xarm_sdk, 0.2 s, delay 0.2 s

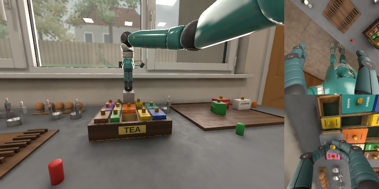R 605 -417 152, 5 -4 -100, -78 63 -6, 3, tips 0 -11 145, 12 9 146, -12 10 146. L 486 145 416, 0 0 -100, 0 -100 0, 126, tips 0 75 145, 12 -74 147, -12 -74 147. Base. Head -46 9. Camera 165 -67 206, 69 -71 -16, -72 -70 0
right.set_servo_cartesian([604.7, -416.9, 152.1, -176.4, 0.2, -128.8])
right.set_gripper_position(20)
right.move_thumb(0.0, -10.7, 144.9)
right.move_index(11.5, 8.5, 146.3)
right.move_middle(-11.5, 10.1, 146.2)
left.set_servo_cartesian([485.9, 144.8, 415.5, -180.0, 0.1, 0.1])
left.set_gripper_position(850)
left.move_thumb(0.0, 75.1, 145.4)
left.move_index(11.5, -74.1, 146.5)
left.move_middle(-11.5, -74.1, 146.5)
base.move(0.0, 0.0, 0.0)
head.move(-45.9, 9.2)

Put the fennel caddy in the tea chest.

right.set_servo_cartesian([603.7, -416.0, 134.2, -176.8, 0.3, -129.3])
right.set_gripper_position(0)
right.move_thumb(0.0, -0.8, 140.7)
right.move_index(11.5, 1.4, 142.6)
right.move_middle(-11.5, 1.9, 143.2)
left.set_servo_cartesian([485.6, 144.9, 415.6, -180.0, 0.1, 0.1])
base.move(-0.1, -0.1, 0.0)
